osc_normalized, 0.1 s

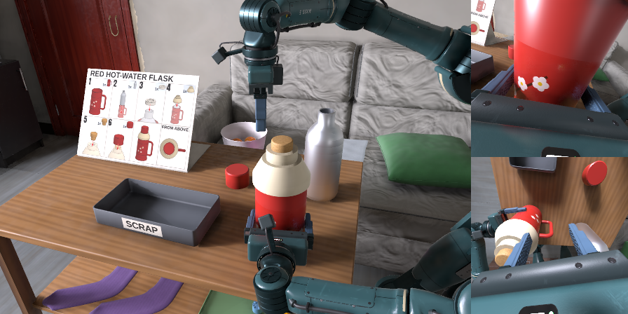R 557 -133 282, 0 0 -100, -7 -100 0, 68. L 525 -31 90, -18 -98 -6, -98 18 -1, 105. Base. Camera 620 603 596, -1 -88 -48, -100 3 -4

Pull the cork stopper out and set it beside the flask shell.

[-0.038, 0.130, 0.064, -0.001, -0.001, 0.024, -0.23, 0.000, 0.000, 0.000, 0.000, 0.000, 0.000, -0.73, 0.000, 0.000, 0.000]
